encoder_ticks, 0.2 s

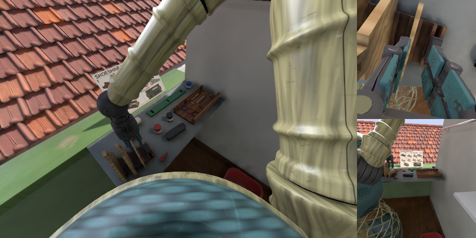R joints 138 -2 61 125 -54 -45 63, 412 183 132, 0 1 -100, 57 -82 0, 28. Torso joints 643. Base. Camera 129 -5 608, 65 -3 -76, -5 -100 0
3623,2028,2742,3465,1437,1537,2761,28,643,0,0,2048

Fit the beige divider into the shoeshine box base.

3612,2007,2731,3471,1411,1568,2789,28,642,0,0,2048
